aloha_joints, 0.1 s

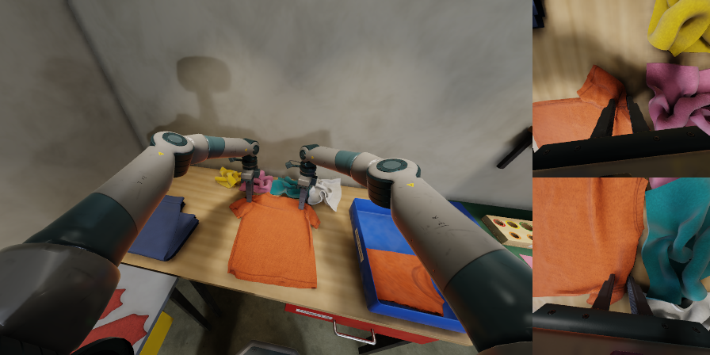R joints 83 3 -111 41 -71 80 -39, 718 -63 25, -21 0 -98, 94 -26 -20, 30. L joints 86 16 -118 51 -67 76 -60, 719 192 26, -21 0 -98, 98 0 -21, 28. Torso joints 742. Base. Camera 142 15 676, 75 12 -65, 16 -99 0
[1.504, 0.283, -2.052, 0.889, -1.175, 1.319, -1.046, 0.22, 1.441, 0.053, -1.941, 0.720, -1.242, 1.394, -0.686, 0.24, 0.742, 0.000, 0.000, 0.000]

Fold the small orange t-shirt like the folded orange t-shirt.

[1.537, 0.295, -2.053, 0.920, -1.187, 1.321, -1.033, 0.22, 1.469, 0.060, -1.936, 0.738, -1.244, 1.399, -0.685, 0.24, 0.742, 0.000, 0.000, 0.000]
